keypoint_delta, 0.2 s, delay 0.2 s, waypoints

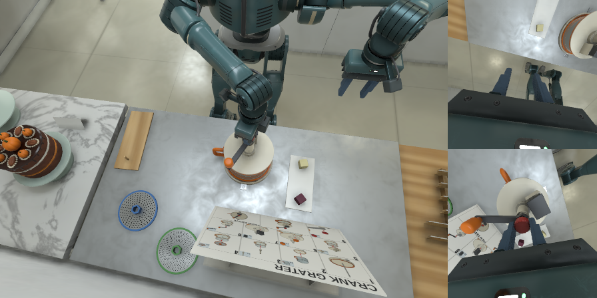R 33 626 306, -1 100 0, 44 0 90, 29. L 305 537 384, 1 100 0, -99 0 17, 44. Base. Camera 1648, -6 92 39, 100 7 0

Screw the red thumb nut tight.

R500500499495499491503500507 L500500500 B501500500
